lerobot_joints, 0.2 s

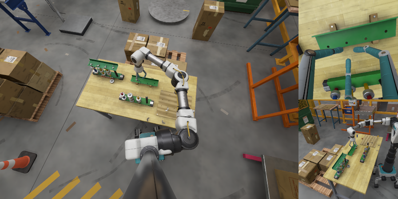R joints 86 14 -86 59 -96 90 17, 639 3 111, 0 0 -100, -89 -46 0, 31, tips 0 -22 199, 19 11 199, -19 11 199. Torso joints 407. Base. Camera 45 -12 1046, 36 -5 -93, -13 -99 0
{"j1.pos": 86.1, "j2.pos": 14.4, "j3.pos": -85.9, "j4.pos": 58.8, "j5.pos": -95.6, "j6.pos": 90.1, "j7.pos": 16.7, "grip.pos": 18, "thumb_x.pos": 0.0, "thumb_y.pos": -22.0, "thumb_z.pos": 199.5, "index_x.pos": 19.0, "index_y.pos": 11.5, "index_z.pos": 199.3, "middle_x.pos": -18.7, "middle_y.pos": 11.2, "middle_z.pos": 199.4, "t1.pos": 407.1, "forward.pos": 0.0, "left.pos": 0.0, "turn_left.pos": 0.0}

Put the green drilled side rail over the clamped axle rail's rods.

{"j1.pos": 84.6, "j2.pos": 15.1, "j3.pos": -86.5, "j4.pos": 50.7, "j5.pos": -96.3, "j6.pos": 87.4, "j7.pos": -1.4, "grip.pos": 18, "thumb_x.pos": 0.0, "thumb_y.pos": -22.1, "thumb_z.pos": 199.5, "index_x.pos": 19.2, "index_y.pos": 12.1, "index_z.pos": 199.2, "middle_x.pos": -18.2, "middle_y.pos": 11.4, "middle_z.pos": 199.4, "t1.pos": 407.1, "forward.pos": 0.0, "left.pos": -0.1, "turn_left.pos": 0.0}
